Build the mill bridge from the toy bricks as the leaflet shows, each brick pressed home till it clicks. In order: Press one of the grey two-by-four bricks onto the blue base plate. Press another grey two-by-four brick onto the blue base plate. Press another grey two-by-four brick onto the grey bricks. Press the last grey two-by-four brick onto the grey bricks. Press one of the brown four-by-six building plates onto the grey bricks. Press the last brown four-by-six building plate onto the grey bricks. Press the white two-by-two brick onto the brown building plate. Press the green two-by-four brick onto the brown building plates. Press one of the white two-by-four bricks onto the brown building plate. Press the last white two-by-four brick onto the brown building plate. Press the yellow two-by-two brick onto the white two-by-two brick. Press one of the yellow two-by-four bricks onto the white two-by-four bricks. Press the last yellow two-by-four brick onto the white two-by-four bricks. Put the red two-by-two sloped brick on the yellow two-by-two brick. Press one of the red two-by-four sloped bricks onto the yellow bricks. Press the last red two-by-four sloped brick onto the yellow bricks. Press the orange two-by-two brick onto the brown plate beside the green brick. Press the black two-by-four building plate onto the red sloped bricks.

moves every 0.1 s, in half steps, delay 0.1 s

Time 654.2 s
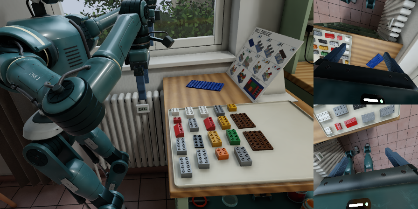C528 R484563390500600500497500400110e459540327 L490543470500600499503501600110e466510538

hold
B501498496
B505494485
B509488471
B514481458
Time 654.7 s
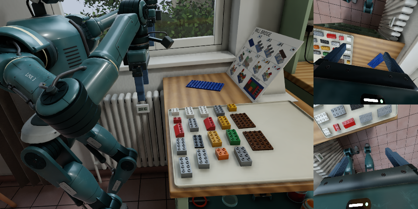C528 R484563386500600500494500400110e458540325 L492543466500600499506501600110e469510536

B517476447
B519472438
B521469431
B521468429
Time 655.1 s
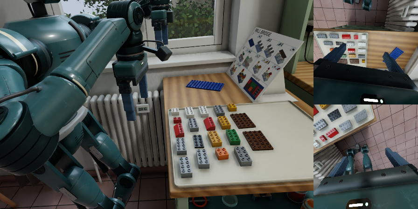C528 R480563354500600500474500403110e441540299 L504543431499600499526501597110e496510503

B521468429
B520469432
B519473438
B516477447
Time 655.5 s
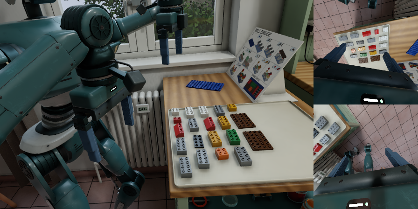C528 R470563326500600500456500410110e425540282 L508543397499600500543500590110e512510474

B513482458
B509487471
B505494486
hold
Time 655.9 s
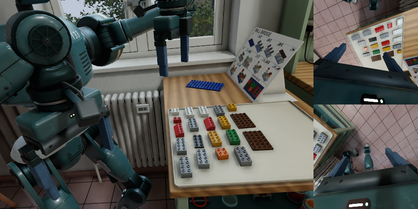C528 R462563310500600501446501416110e409540270 L508543377499600500553500585110e522510449

hold
hold
hold
hold
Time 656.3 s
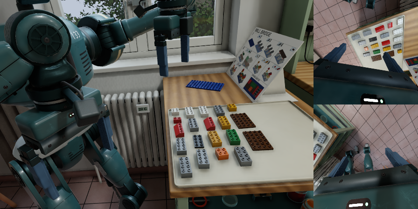C528 R462563311500600500446500416110e409540270 L508543377499600500553501585110e522510448

hold
hold
E510500
E535500
E568500
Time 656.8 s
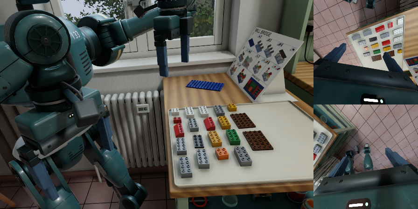C528 R462563311500600500446500416110e409540270 L508543377499600500553501585110e522510448

E597500
E612500
E610500
E589500
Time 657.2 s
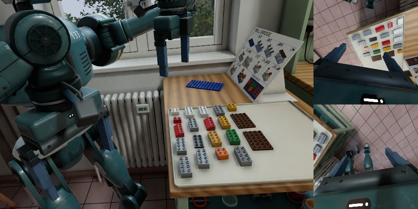C528 R462563311500600500446500416110e409540270 L508543377499600500553501585110e522510448

E555500
hold
hold
hold
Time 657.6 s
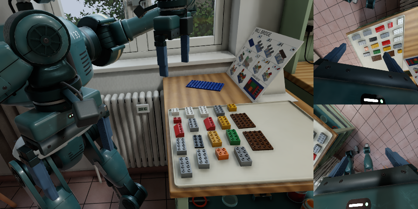C528 R462563311500600500446500416110e409540270 L508543377499600500553501585110e522510448

hold
hold
hold
L509506510500498500500e497496516
L519516521500494500460e494494536
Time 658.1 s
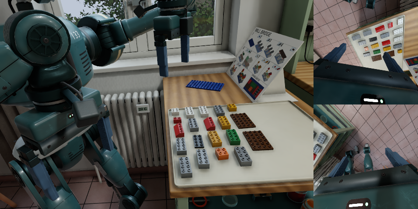C528 R462563311500600500446500416110e409540270 L508543377499600500553501585110e522510448

L534528540500482500460e494506552
L546538556500464500460e492520563
L552546563500446500460
L556548566500434500460
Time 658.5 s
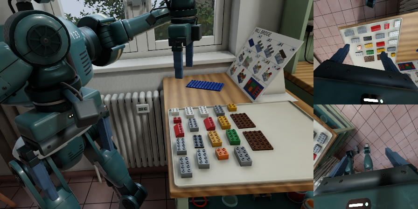C528 R462563311500600500446500416110e409540270 L516550387499600500535500594087e521512458

L558548566500428500460
L558548566500426500468
L556548568500428500500
L556546566500428498500
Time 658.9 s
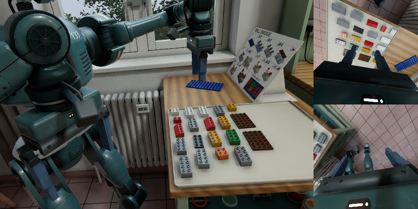C528 R462563311500600500446500416110e409540270 L529561402499600499480500598051e517519473

L556546566500426498500
L556548566500428500500
L556552566500428500500e478514533
L552554563500428500500e479512531
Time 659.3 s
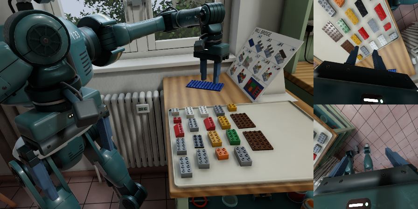C528 R462563311500600500446500416110e409540270 L542572416500600500431500573041e512524484

L549560557500428498500e484512522
L544572552502428498500e489518516
L536580542500434500500e494522509
L527584531500444500500e497518504
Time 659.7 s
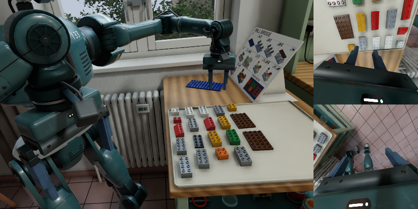C528 R462563311500600500446500416110e409540270 L552587428500600500403500525041e508527489

L517576519500464498500e502514498
L507560507500484498500
L502540502
L500522500
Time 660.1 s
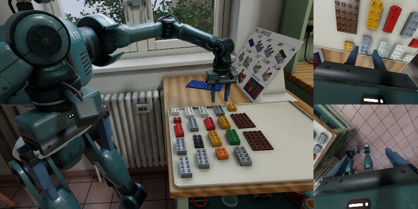C528 R462563311500600500446500416110e409540270 L556602432500600500400500502041e508531489

L498510500500500500500
hold
L500500500
hold
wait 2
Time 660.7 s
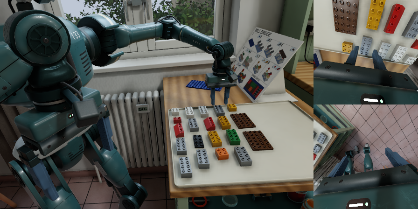C528 R462563311500600500446500416110e409540270 L556604432500600500400500502041e509532488

hold
L500514500
L502530500
L502536502
L502536502
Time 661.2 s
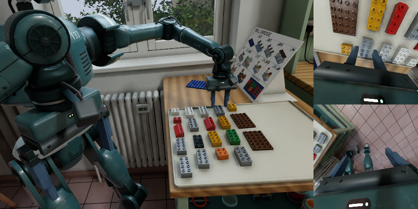C528 R462563311500600500446500416110e409540270 L556608432500600500400500502041e509532488

L500526500498500500500
L500516500
hold
L500502500
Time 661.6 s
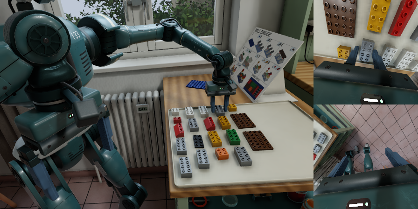C528 R462563311500600500446500416110e409540270 L556613432500600500400500502041e509534487

L500500498500500500460
hold
L500500500
hold
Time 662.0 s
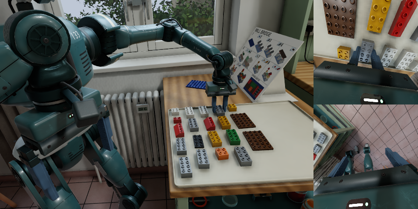C528 R462563311500600500446500416110e409540270 L556613432500600500400500502031e510534487

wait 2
L500486500
L500470502
L501458506
L503452517500502500500
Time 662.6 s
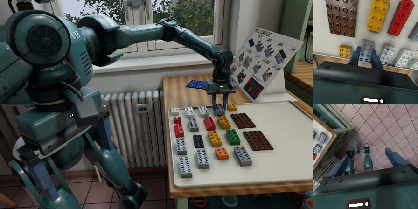C528 R462563311500600500446500416110e409540270 L556610432500600500400500502030e509533488

L511458542500508500500
L521470570500514500500
L524482587500518502500
L525490593500520500500
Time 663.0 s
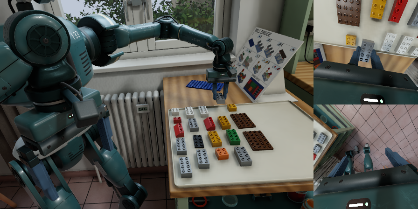C528 R462563311500600500446500416110e409540270 L559601444500600499400500510030e503532495

L525496593502522500500
L525498593502522500500
L527498596500522500500
L527498594500522500500
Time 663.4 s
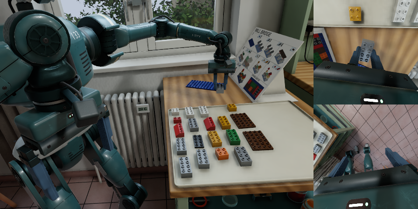C528 R462563311500600500446500416110e409540270 L564600462500600500403500524030e500532498

L525500593500522498500
L525502593500522498500
L525506593502520500500
L524512587502518500500
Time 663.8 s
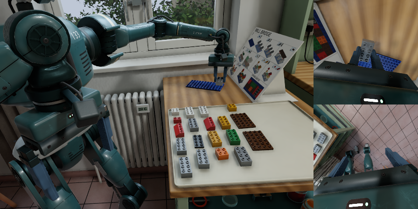C528 R462563311500600500446500416110e409540270 L570600483500600499408500540030e498532500

L520522566500512498500
L513528543500506498500e514502488
L507526519e512500490
L503518505
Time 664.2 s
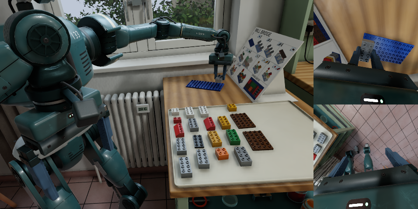C528 R462563311500600500446500416110e409540270 L574604498500600499412500548030e501533497

L500510500
L498506500
L500504500
hold
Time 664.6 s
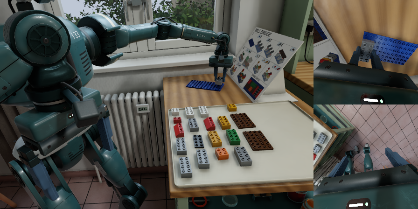C528 R462563311500600500446500416110e409540270 L575607499500600500412500548030e502533496

hold
hold
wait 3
L500508502
L499516504
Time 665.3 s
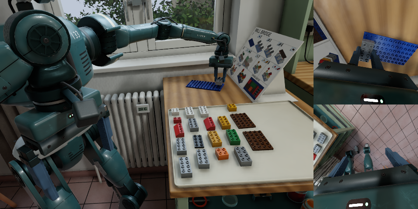C528 R462563311500600500446500416110e409540270 L575608499500600500412500548030e502533496

L500520502
L500520500
L500516500
L500514500
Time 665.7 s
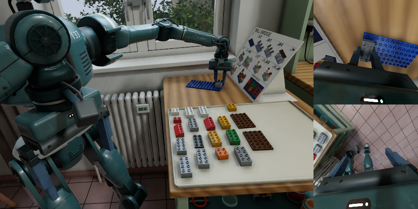C528 R462563311500600500446500416110e409540270 L575612499500600500412500548030e503534495

L500522500
L500534500
L500540500497502504500
L500538500
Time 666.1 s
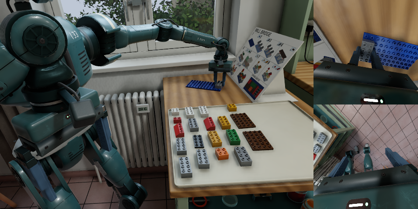C528 R461563310500600501446501416110e409540270 L575613499500600499412501548031e504535493

L500540500500502502500
L500538500504502499500
L500528500504502501500
L500516500499502504500
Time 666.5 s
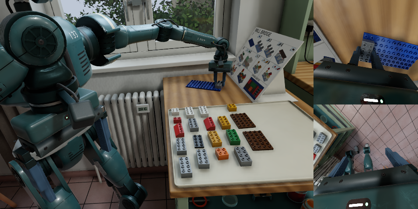C528 R461563310500600501446501416110e409540270 L575613499501600500412501548031e504535494

L500514500
hold
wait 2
L500508500
L500502500500500502510
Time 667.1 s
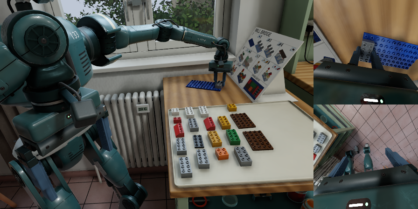C528 R462563311500600500446500416110e409540270 L575613499501600500413500549030e504535494

L500500500498500502509
hold
hold
L498498500
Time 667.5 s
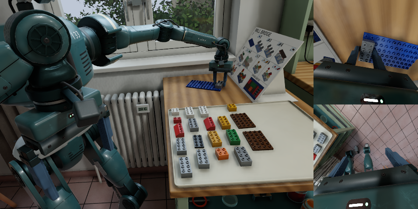C528 R462563311500600500446500416110e409540270 L575613499500600499413500549039e504535494

L498484500
L498468498
L490454484
L481450467500498500503
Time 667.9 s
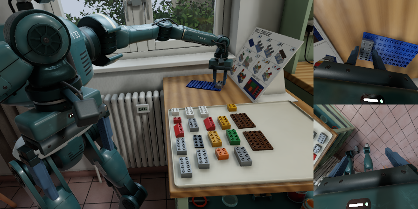C528 R462563311500600500446500416110e409540270 L575609499500600499413500549039e502534495

L467458440500492500500
L456472420500488500500
L452484411500484500500
L448492408500482502500
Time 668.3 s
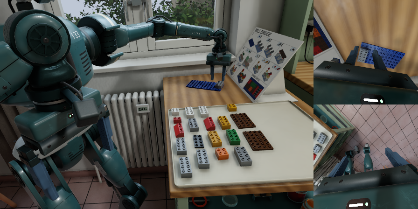C528 R462563311500600500446500416110e409540270 L568600487501600500410501544042e495531502

L448496408500484502500
L448496406500484502500
L448496406500482502500
L448498406500482502500
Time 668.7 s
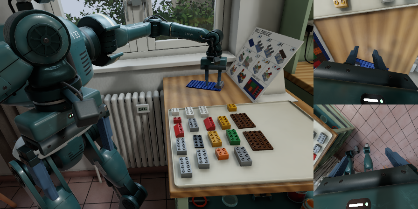C528 R462563311500600500446500416110e409540270 L556598467500600500405500532042e492531504

L450498407498484500500
L450496407498484500500
L448496408500482502500
Re502500500 L448496408500482502500e535496471
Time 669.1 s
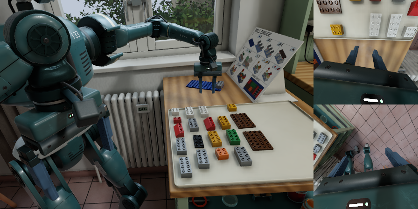C528 R462563311500600500446500416110e409540270 L545598446501600500402501520042e495531502

L450496409500482500500e540494466
L450496409500484500500e543496460
L450504409500486500500e547500451
L454510411498486500500e548500445
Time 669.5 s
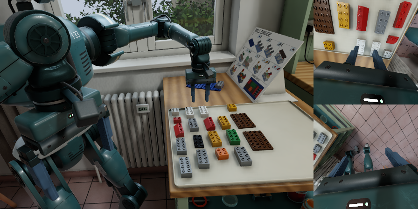C528 R462563311500600500446500416110e409540270 L533597426500600500400500507042e504531494

L463520431e538500452
L475528455500496502500e526504464
L487526480e513508480
L497520495
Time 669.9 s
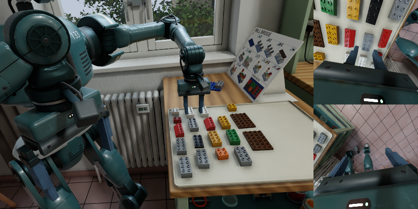C528 R462563311500600500446500416110e409540270 L525601411500600500400500500042e512531484

L500512500
hold
hold
hold
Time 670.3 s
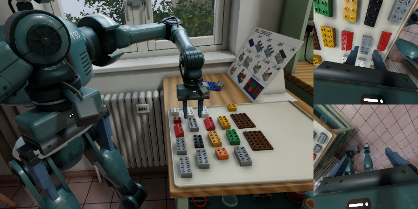C528 R462563311500600500446500416110e409540270 L524604410499600500400499500042e513532483

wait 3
L502514500500500498500
L502530498
L500538498
L500536500
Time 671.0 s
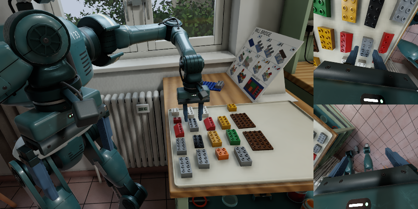C528 R462563311500600500446500416110e409540270 L525608410500600500400500500042e513533482

L500526502
L500516500
hold
L500502500
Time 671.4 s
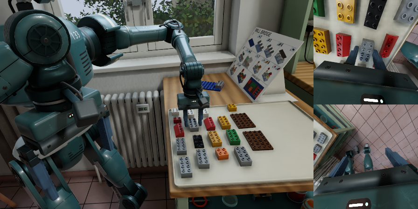C528 R462563311500600500446500416110e409540270 L525613410500600500400500500042e514535481

L500500500498500500460
L500500500498500500460
L500500500500500500461
hold
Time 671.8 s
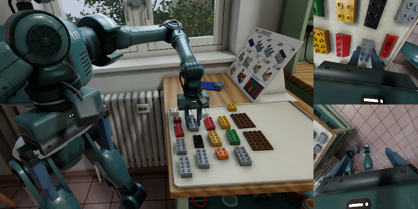C528 R462563311500600500446500416110e409540270 L525613410500600499400500500031e513535481

hold
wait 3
L500482500
L502464502
L504452513
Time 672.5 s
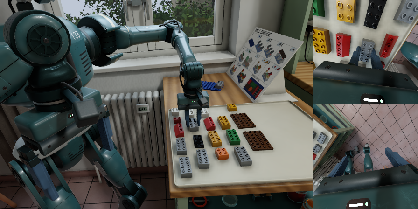C528 R462563311500600500446500416110e409540270 L525612410500600500400500500030e513535481

L507448530500502500500
L519456560500506500500
L528472588500510500500
L530486600500514502500
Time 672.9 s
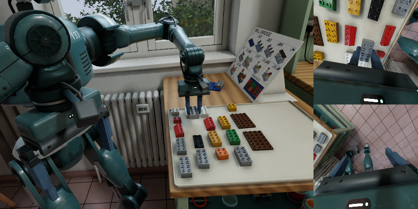C528 R462563311500600500446500416110e409540270 L528600420501600499400501503030e505532493

L532492602502516502500
L534496603502516500500
L534498603500518500500
L534500603500518500500
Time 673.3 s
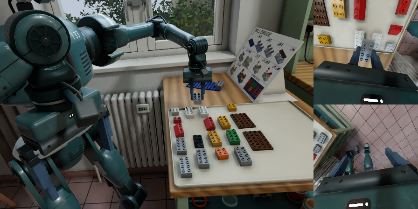C528 R462563311500600500446500416110e409540270 L535599440500600500401500513030e494531502

L532500602500518500500
L532498602500518500500
Re498500500 L534498603502518498500e467506517
L534498603502516498500
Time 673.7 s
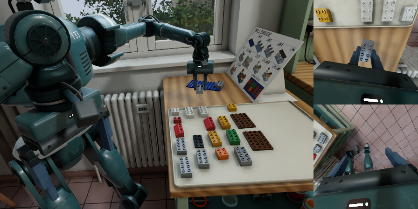C528 R462563311500600500446500416110e409540270 L542598463500600499404500527030e484531509

L534498603500516500500
L532500602500518500500
L532500601502518498500
L534504603502516498500
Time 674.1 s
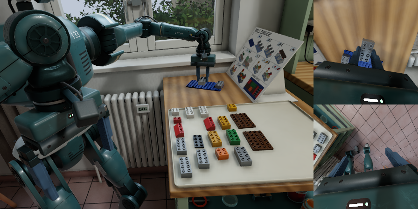C528 R462563311500600500446500416110e409540270 L550598485500600499408500539030e480531511

L532510599500514500500
L526522575
L518530550502504498500
L508526524
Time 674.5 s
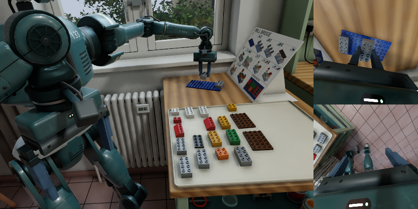C528 R462563311500600500446500416110e409540270 L556601506500600499412500547030e483531510

L503518509
L500512500
L500506498
L500504498
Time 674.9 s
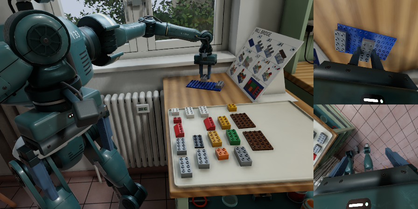C528 R462563311500600500446500416110e409540270 L557605509500600500412500548030e484531509

hold
hold
hold
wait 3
L502512502500500502500
